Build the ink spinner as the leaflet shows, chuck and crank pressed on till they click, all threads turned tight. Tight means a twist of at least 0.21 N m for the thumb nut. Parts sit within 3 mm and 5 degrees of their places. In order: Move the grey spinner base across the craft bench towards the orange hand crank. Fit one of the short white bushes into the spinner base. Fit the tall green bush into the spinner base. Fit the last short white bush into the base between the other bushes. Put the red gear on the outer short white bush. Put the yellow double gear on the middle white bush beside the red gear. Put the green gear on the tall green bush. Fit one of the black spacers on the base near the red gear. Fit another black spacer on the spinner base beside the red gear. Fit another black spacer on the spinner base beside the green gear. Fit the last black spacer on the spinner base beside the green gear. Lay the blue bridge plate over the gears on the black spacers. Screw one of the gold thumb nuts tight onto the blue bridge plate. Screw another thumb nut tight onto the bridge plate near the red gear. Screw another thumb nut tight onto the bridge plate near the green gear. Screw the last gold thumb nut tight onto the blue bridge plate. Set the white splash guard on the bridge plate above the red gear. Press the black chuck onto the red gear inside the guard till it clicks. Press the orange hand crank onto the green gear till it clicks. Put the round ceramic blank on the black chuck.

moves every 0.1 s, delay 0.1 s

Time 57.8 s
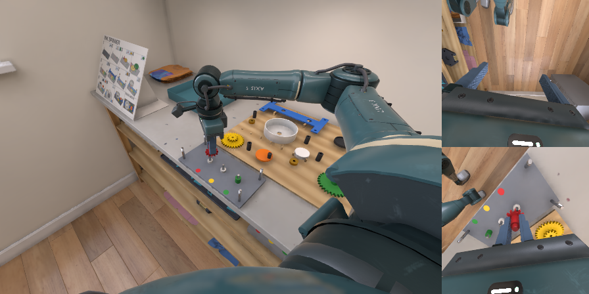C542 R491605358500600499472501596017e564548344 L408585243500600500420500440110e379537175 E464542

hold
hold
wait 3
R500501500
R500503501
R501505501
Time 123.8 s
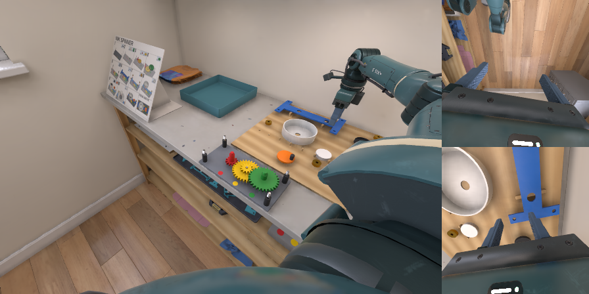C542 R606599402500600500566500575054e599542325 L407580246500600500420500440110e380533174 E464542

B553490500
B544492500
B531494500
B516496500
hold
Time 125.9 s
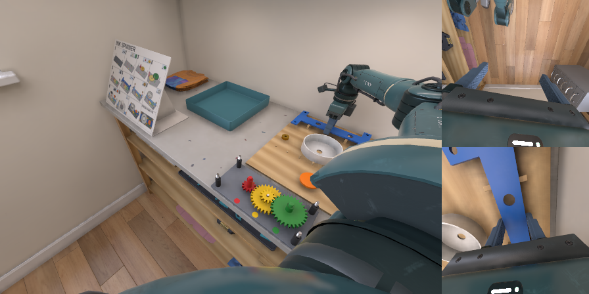C542 R606609397500600500568500574043e594543323 L405579243500600500419500441110e375532174 E464542

hold
hold
R499487500
R496473498
R486462490
R473461480
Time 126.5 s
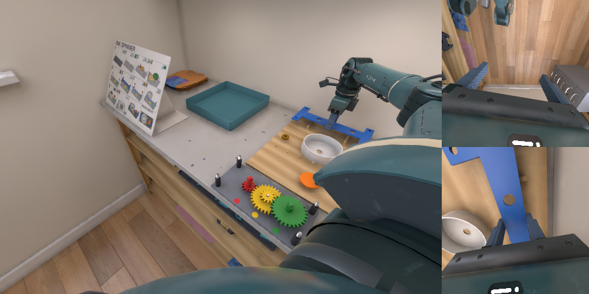C542 R605602396500600500568500574043e595542322 L405579243500600500419500441110e375532174 E464542

R462470472
R455482468
R451493466
R450498465
R450500464
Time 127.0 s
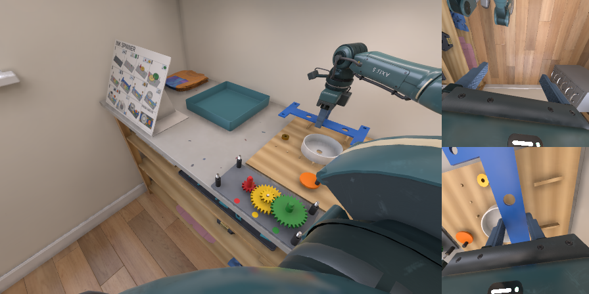C542 R581591379500600500568499574043e607537308 L405579243500600500419500441110e375532174 E464542

R450500464
R449500464
R449501464e500503502
R449501464
R449500465
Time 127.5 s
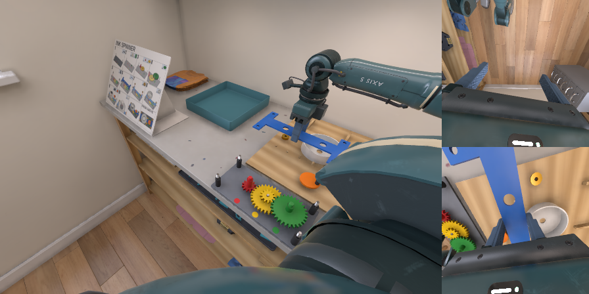C542 R555591360500600500568500574043e608537307 L405579243500600500419500441110e375532174 E464542

R451500465
R453500466
R462500472
R472500480
R485500490
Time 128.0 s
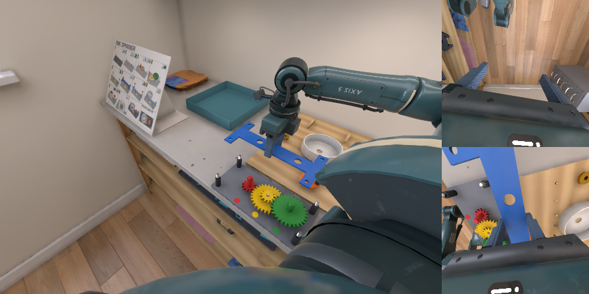C542 R535591346500600500568500574043e603539314 L405579243500600500419500441110e376532174 E464542

hold
hold
hold
B498502500
B492508500
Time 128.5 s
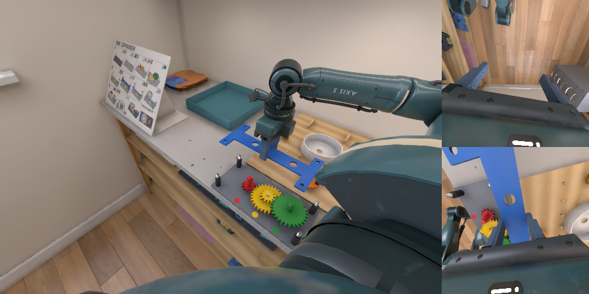C542 R533591344500600499568501574043e602539315 L405579242500600500419500441110e375532174 E464542

B485517500
B479525499
B475529499
B474530499
B476527500
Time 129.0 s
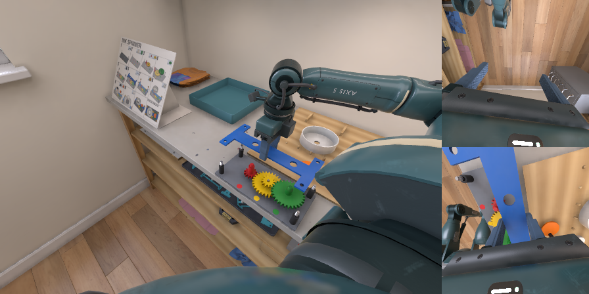C541 R535594345500600499567501574043e604542319 L408582242500600500419500441110e379535176 E464542

B482521500
B489513500
hold
hold
hold
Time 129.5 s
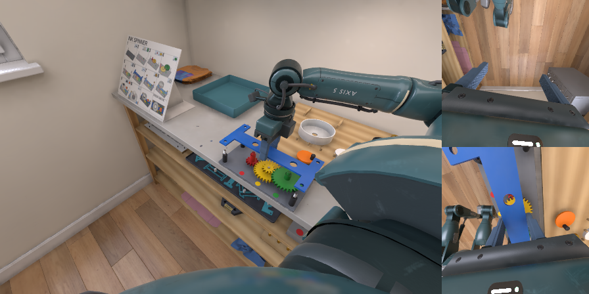C542 R533595346500600499567500574043e602543318 L405582244500600500419500441110e376535175 E464542

hold
hold
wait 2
R500505500
R499511501
R499514501
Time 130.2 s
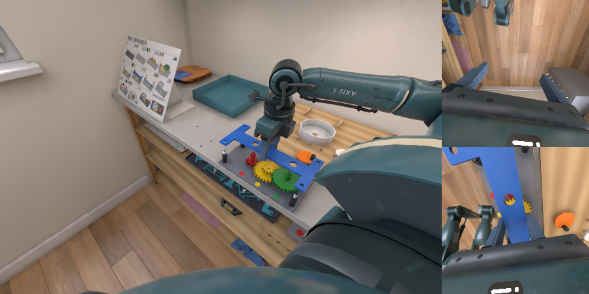C542 R532596346500600499567501574043e601543317 L405582243500600500419500441110e376535175 E464542

R499513501
R500508500
R500504500
hold
hold
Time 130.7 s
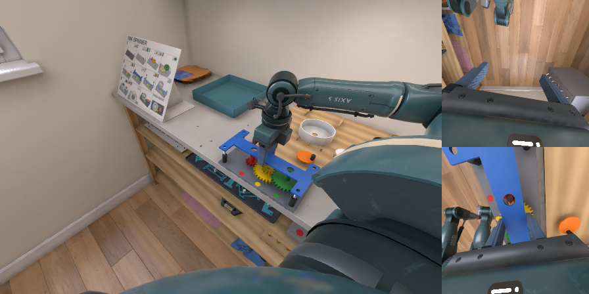C542 R532601346500600499567501574043e601543318 L405582243500600500419500441110e376535175 E464542

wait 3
R500500500
R500502500
R501504500
R500505500
R500505500
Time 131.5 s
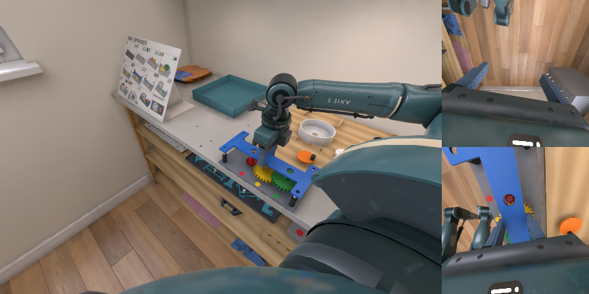C542 R532603346500600499567501574043e601543318 L405582243500600500419500441110e376535175 E464542

R500505500
R500504500
R500504500
R500505500
R500505500
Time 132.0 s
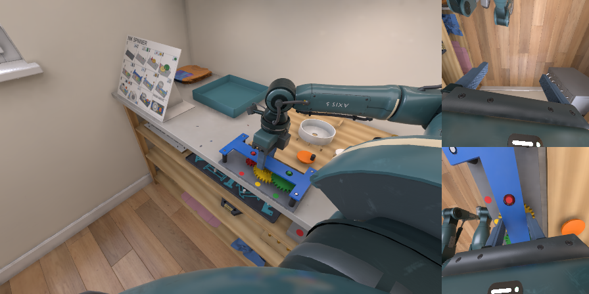C542 R532606346500600499567501574043e601544318 L405582243500600500419500441110e376535175 E464542

R500505500
R500505500
R500505500
R500504500
R500503500
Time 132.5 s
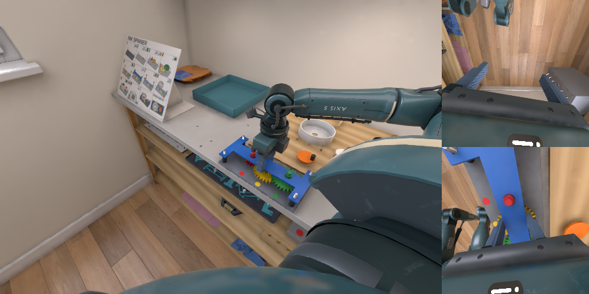C542 R532608346500600499567501574043e601544318 L405582243500600500419500441110e376535175 E464542

hold
hold
R500500500
hold
hold
hold
R500499500
hold
hold
hold
R500500500500500500510
R500500500500500500508
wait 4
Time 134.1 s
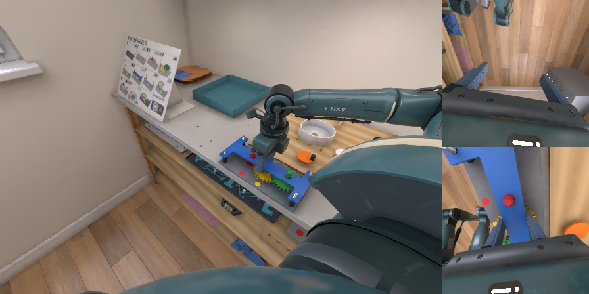C542 R532609346500600499567501574049e601544318 L405582243500600500419500441110e376535175 E464542

hold
hold
R501489501500499500500
R505478502500497500500
R518473508500489500500
R533477513500479500486
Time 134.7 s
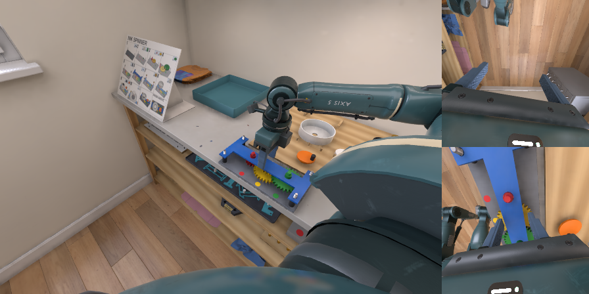C542 R534603347500600499564501576051e602543317 L405582243500600500419500441110e376535175 E464542

R547486511500471500500
R555495504500467500500
R558499497500465500500
R557500493500465500500e519490455
R557500494500467499500e515493458
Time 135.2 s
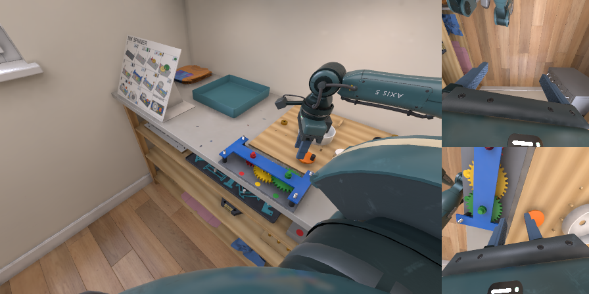C542 R560598349500600499515501599037e612537300 L405582243500600500419500441110e376535175 E464542

R557500498500469499500e510495465
R556501505500471500500e506495474
R552502511500475500500e503497485
R541508511500482499500e501501495
R527512508500488499500
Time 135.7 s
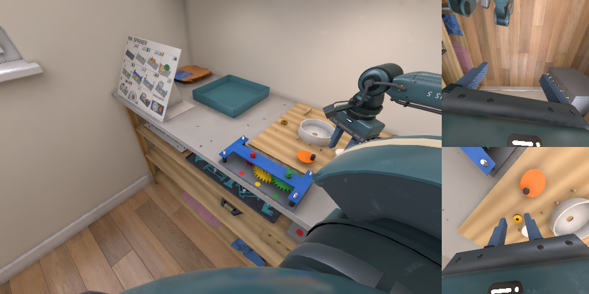C542 R590596350499600500466500594037e619533282 L408581241500600500419500441110e379534172 E464542

R513510504
R504504501500498500500
R499501500
hold
hold
R500500500
